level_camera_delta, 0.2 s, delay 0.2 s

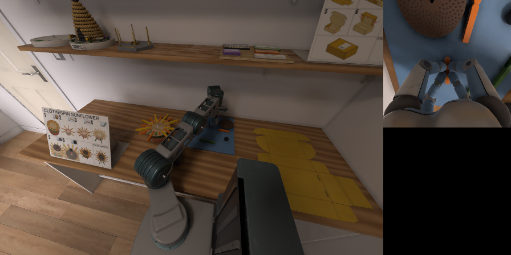R 133 638 701, 0 100 -1, -76 0 -65, 13, tips 0 -15 157, 17 0 157, 0 17 157, -16 0 157. Base. Head -78 44. Camera 675, 0 69 72, 100 0 0

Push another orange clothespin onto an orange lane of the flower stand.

R500500500500500500487t500508500i494500500m500496500r508500500 B500500500 E500500
